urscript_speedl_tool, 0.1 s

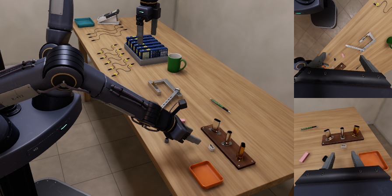R 198 644 758, 76 60 24, 32 -2 -95, 53. L 17 365 1019, 0 100 0, 44 0 90, 110. Camera 733, 2 54 84, 100 -4 0

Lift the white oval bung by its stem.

speedl(in_tool([-0.004, 0.005, 0.177, -0.12, 0.04, 0.10]), a=5) # right
rq_move(132) # right
speedl(in_tool([0.000, 0.000, 0.000, 0.00, 0.00, 0.00]), a=5) # left
rq_move(0) # left
